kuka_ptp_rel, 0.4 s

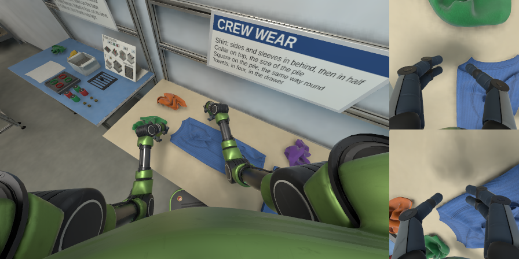R joints -3 14 84 19 -47 151, 666 -164 898, 23 3 -97, -89 -40 -23, 43, tips 0 -31 145, 12 30 147, -12 29 147. L joints -1 -2 104 26 -66 130, 529 173 887, 14 5 -99, 70 -71 6, 43, tips 0 31 145, 12 -30 147, -12 -30 146. Torso joints 705. Base. Head -6 60. Camera 100 -7 1693, 49 -5 -87, -10 -100 0

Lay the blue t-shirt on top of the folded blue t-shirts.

R: PTP_REL {A1 -2.99, A2 5.23, A3 -8.60, A4 1.54, A5 -1.61, A6 -3.12}
L: PTP_REL {A1 -2.54, A2 4.02, A3 -5.68, A4 4.07, A5 -9.22, A6 -11.44}
